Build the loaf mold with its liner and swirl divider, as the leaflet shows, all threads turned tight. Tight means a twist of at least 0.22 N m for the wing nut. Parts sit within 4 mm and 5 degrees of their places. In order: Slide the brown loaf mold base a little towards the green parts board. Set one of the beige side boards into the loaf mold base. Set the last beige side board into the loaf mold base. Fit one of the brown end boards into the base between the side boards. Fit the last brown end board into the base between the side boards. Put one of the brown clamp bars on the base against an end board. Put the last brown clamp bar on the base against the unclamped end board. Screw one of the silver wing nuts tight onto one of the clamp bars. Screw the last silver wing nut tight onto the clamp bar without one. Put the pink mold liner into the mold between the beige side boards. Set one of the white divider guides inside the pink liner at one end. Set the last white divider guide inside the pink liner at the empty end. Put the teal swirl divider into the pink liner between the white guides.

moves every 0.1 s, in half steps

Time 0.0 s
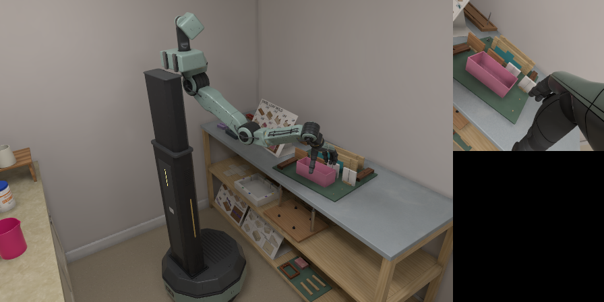C529 R602717596500600500576500565115t519487648i527625649m505626650r484626645e519682626

hold
B500500499
B500500495
B500500490
B500500485
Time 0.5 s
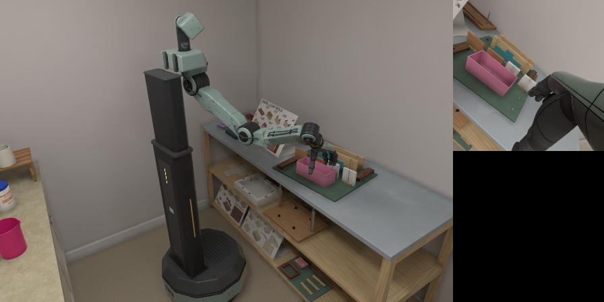C529 R601717594500600500577500564115t519487648i527625649m505626650r484626645e518682624

B500500481
B500500476
R498500499 B500500471
B500500467
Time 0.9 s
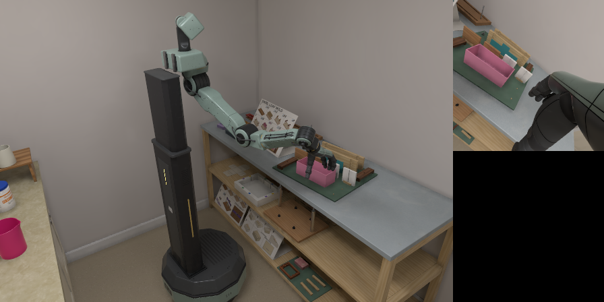C529 R595717582500600500581500558115t519487648i527625649m505626650r484626645e514682619

R499500498 B500500464
B500500460
B500500455
B500500451
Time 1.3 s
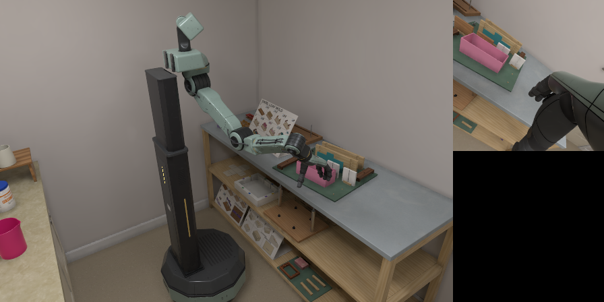C529 R583717563500600500588500548115t519487648i527625649m505626650r484626645e507682609

B500500449
B500500446
B500500443
R498498500 B500500440
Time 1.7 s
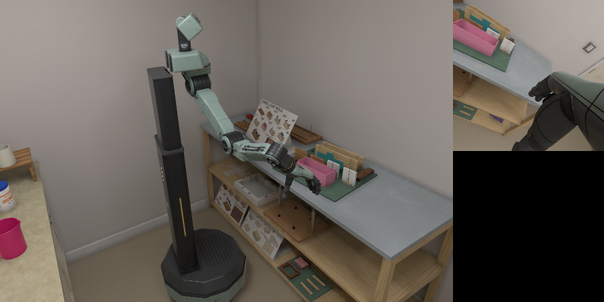C529 R563717540500600500595500532115t519487648i527625649m505626650r484626645e496682598

B500500437
B500500435
B500500434
R500500500 B500500433
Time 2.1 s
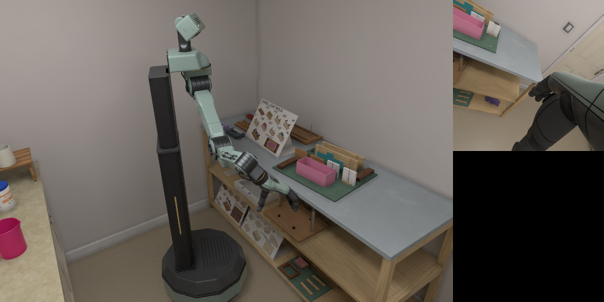C529 R534717517500600500599500513115t519487648i527625649m505626650r484626645e481682587

B500500432
B500500431
B500500430
B500500430
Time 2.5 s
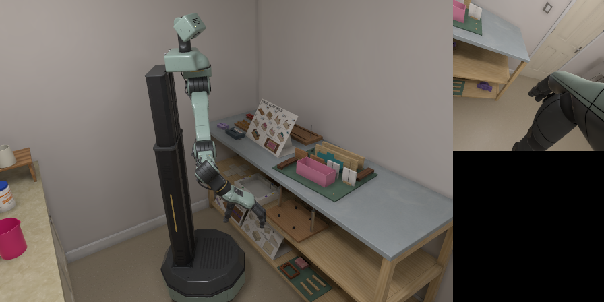C529 R499717499500600500600500491115t519487648i527625649m505626650r484626645e462682579

B500500431
B500500431
B500500432
B500500433
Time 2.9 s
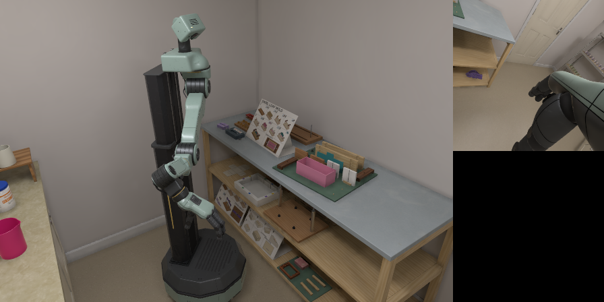C529 R462717490500600500595500470115t519487648i527625649m505626650r484626645e442682576

B500500435
B500500437
B500500439
B500500441
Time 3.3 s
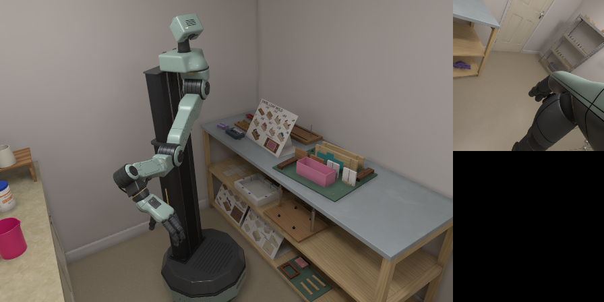C529 R426717488500600500588500452115t519487648i527625649m505626650r484626645e424682576

B500500444
B500500447
B500500450
B500500454
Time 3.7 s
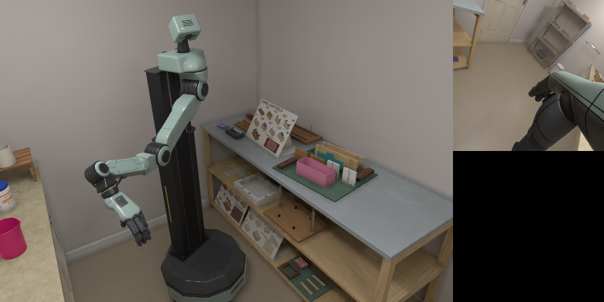C529 R396717492500600500579500438115t519487648i527625649m505626650r484626645e409682580

R502500501 B500500458
B500500462
R503500499 B500500465
B500500470
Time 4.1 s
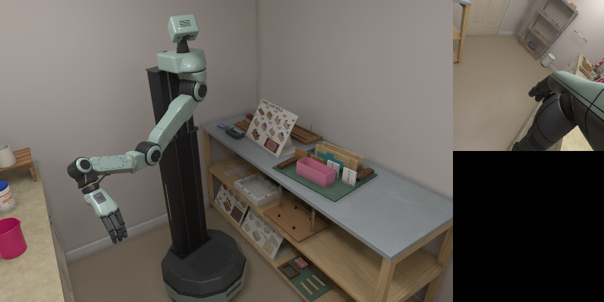C529 R375717498500600500571500429115t519487648i527625649m505626650r484626645e398682584

B500500474
R502498501 B500500479
B500500483
R503500499 B500500488
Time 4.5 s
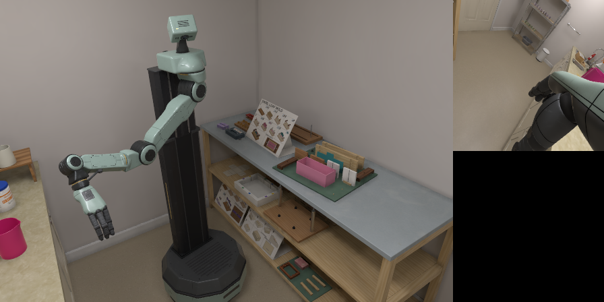C529 R364717503500600500566500425115t519487648i527625649m505626650r484626645e392682586

R503500499 B500500493
hold
B505500500
B513500500
